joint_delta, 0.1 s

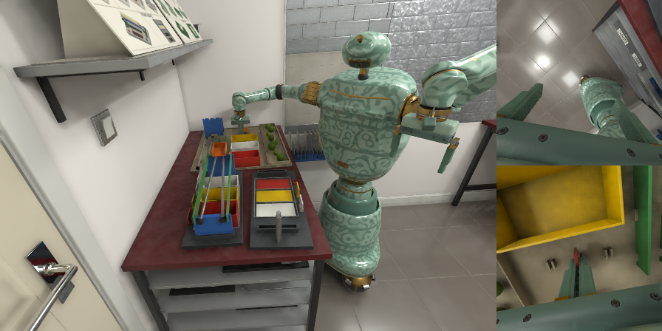R joints 127 110 -115 104 -134 110 -93, 314 -593 42, 0 0 -100, 80 -59 0, 3. L joints 12 139 8 123 160 -83 52, 384 331 250, 1 0 -100, 0 -100 0, 110. Torso joints 238. Base. Camera 1091 498 592, -52 -70 -50, -78 62 -6

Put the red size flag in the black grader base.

R500500500500500500500497 B500500500
